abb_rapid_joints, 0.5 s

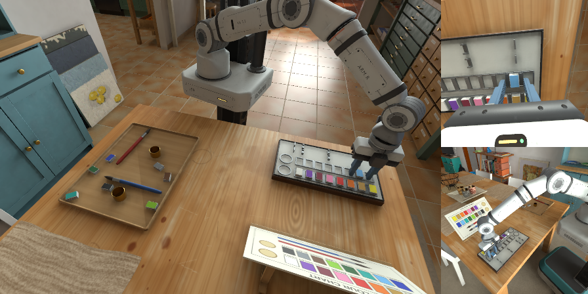R joints -73 61 62 1 58 59, 266 666 39, -1 0 -100, -24 97 0, 38. Torso joints 454. Camera 866 519 574, -62 -36 -70, -52 86 1
MoveAbsJ [-72.6,60.8,61.9,0.6,57.6,58.6], vmax, fine, tool0;
g_MoveTo 38.4;
Set_torso [454.2];

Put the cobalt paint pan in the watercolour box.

MoveAbsJ [-71.9,57.3,65.1,0.5,57.9,55.5], vmax, fine, tool0;
